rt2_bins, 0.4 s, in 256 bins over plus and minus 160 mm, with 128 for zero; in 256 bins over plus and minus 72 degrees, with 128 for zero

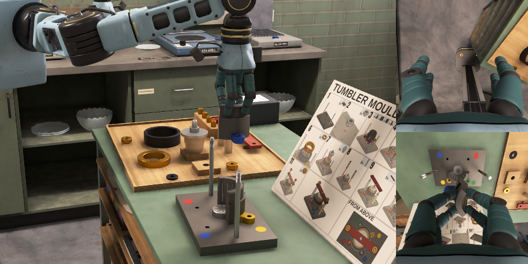R 215 -712 252, 0 0 -100, 47 88 1, 11, tips 18 -14 130, 19 13 130, -19 13 129, -19 -14 130. L 453 113 247, 0 0 -100, 0 -100 0, 112, tips 19 66 131, 19 -66 131, -19 -66 131, -19 66 131. Base. Camera -589 -1473 576, 64 69 -32, 74 -68 1

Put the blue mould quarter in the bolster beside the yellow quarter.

0 90 120 75 128 128 75 255 128 128 128 128 129 129 128 127 127 128 128 128 128 128 128 128 128 128 0 128 128 128 128 128 128 128 128 128 128 128 128 128 128 128
